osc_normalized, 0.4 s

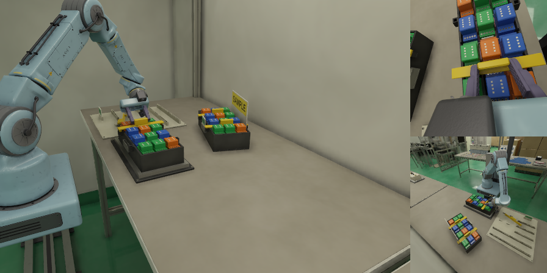R 464 208 103, 2 -81 -59, -100 -1 -2, 49. Base. Camera 167 -788 441, 45 81 -38, 88 -48 1

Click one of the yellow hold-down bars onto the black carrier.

[-0.004, -0.003, -0.077, 0.000, 0.000, 0.000, -0.08, 0.000, 0.000, 0.000]
